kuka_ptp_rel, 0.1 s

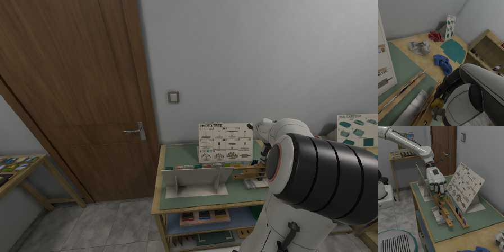R joints 30 7 110 -55 53 64, 504 -363 205, 1 0 -100, 14 -99 0, 18, tips 21 43 176, 34 82 177, 9 82 177, -14 61 80, -31 60 72. Torso joints 527. Base. Camera 30 148 775, 84 -8 -53, -9 -100 0

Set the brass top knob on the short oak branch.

PTP_REL {A1 1.36, A2 -1.23, A3 1.29, A4 3.68, A5 -4.88, A6 -5.66}
GRIP(3.5)
